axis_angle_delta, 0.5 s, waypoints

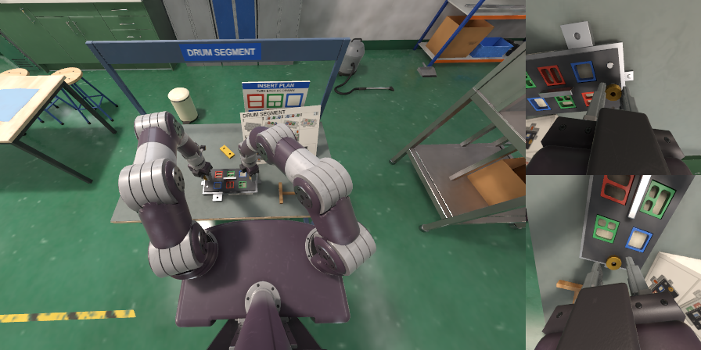R 449 51 89, -1 0 -100, 88 48 -1, 44. L 448 285 81, -1 0 -100, 30 96 0, 29. Base. Camera 9 1 883, 48 -1 -88, -2 -100 0

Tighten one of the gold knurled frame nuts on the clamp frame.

right position: 0.1 -0.1 0.0; rotation: 0.01 0.00 1.00 50.2
left position: 0.0 0.0 0.1; rotation: 0.78 -0.60 -0.15 0.1; gripper: 0.0
base: 0.0 0.0 0.0
